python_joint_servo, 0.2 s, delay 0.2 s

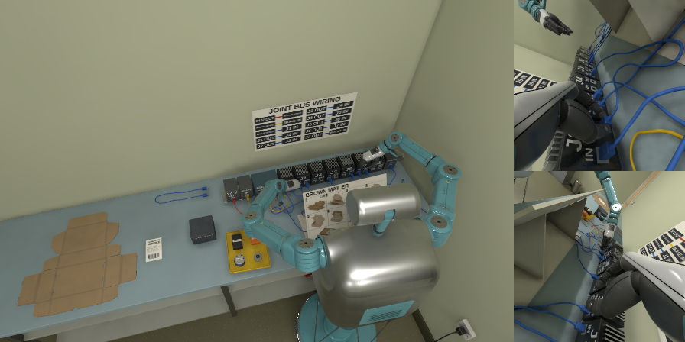R joints 88 44 -85 68 120 -69 -68, 556 -236 182, 3 3 -100, 11 99 4, 14, tips 15 26 124, 15 67 125, 6 43 75. L joints 68 37 -82 73 105 -30 -71, 593 144 48, 39 -8 -92, -17 97 -16, 2, tips 14 -34 124, 20 -58 126, 7 -45 63. Torso joints 353. Base. Camera -405 448 1492, 63 -7 -78, -18 -98 -5
right.servo_j([1.534, 0.777, -1.480, 1.185, 2.099, -1.203, -1.188])
right.gripper.move(0.014)
right.move_thumb(0.015, 0.026, 0.124)
right.move_index(0.015, 0.067, 0.125)
right.move_middle(0.006, 0.043, 0.075)
left.servo_j([1.183, 0.654, -1.439, 1.274, 1.828, -0.529, -1.243])
left.gripper.move(0.002)
left.move_thumb(0.014, -0.034, 0.124)
left.move_index(0.020, -0.058, 0.126)
left.move_middle(0.007, -0.045, 0.063)
torso.move(0.353)
base.move(0.000, 0.000, 0.000)

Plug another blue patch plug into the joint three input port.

right.servo_j([1.533, 0.774, -1.480, 1.181, 2.099, -1.204, -1.189])
right.gripper.move(0.013)
left.servo_j([1.182, 0.640, -1.430, 1.247, 1.837, -0.534, -1.261])
left.gripper.move(0.000)
left.move_thumb(0.017, -0.055, 0.116)
left.move_index(0.020, -0.037, 0.116)
